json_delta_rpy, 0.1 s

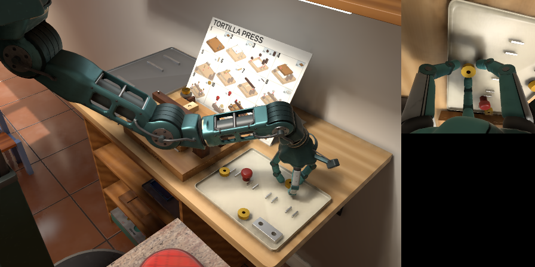R 489 -471 20, 0 1 -100, -91 41 0, 37, tips 0 -27 152, 23 13 152, -24 14 153. Base. Camera -172 -780 723, 57 55 -61, 69 -72 -1

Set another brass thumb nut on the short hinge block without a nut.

{"arm": {"grip": 0.26}}
